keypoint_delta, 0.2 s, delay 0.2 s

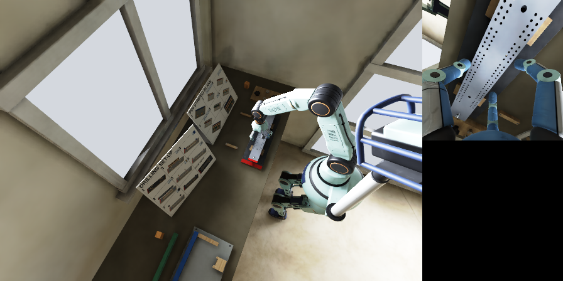R 269 1190 676, 15 99 -4, -90 15 41, 87, tips 0 -52 147, 45 26 147, -44 26 147. Base. Camera 1238, -3 88 47, 100 3 0

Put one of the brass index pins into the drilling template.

R500498500496501502504499498t500502500i501500500m500500500 B500500500
